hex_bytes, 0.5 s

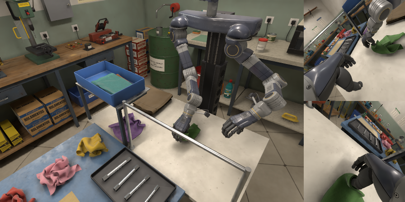R 142 805 732, -4 100 -4, -66 -6 -74, 31, tips 15 24 124, 21 70 125, 4 70 125, -13 69 122, -28 71 109. L 369 673 640, -17 99 -2, 98 17 11, 62, tips 15 -8 124, 21 -85 125, 4 -85 125, -12 -86 121, -28 -88 109. Base. Camera 845, -3 58 81, 100 5 0

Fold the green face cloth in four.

81D87965B8008008006B18017588008008988037FF8A17FF80C8A580280789D8028008008008008008005A6800800800800800800800800800800800800800800800800800800
